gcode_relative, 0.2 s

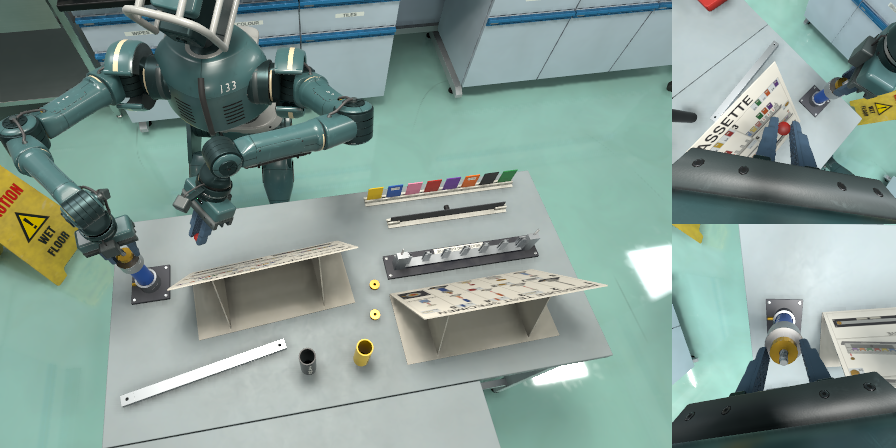R 527 -149 200, 0 0 -100, -44 90 0, 43. L 525 53 315, 36 -36 -86, -70 -71 0, 17. Base. Camera 953 335 1170, -48 1 -88, -3 100 3

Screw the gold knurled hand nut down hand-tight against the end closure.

T1 G91 G1 X-0.2 Y0.2 Z0.4 A-0.1 B0.1 C0.2 S43.2
T2 G91 G1 X0.0 Y0.0 Z0.0 A0.0 B0.0 C0.0 S0.0
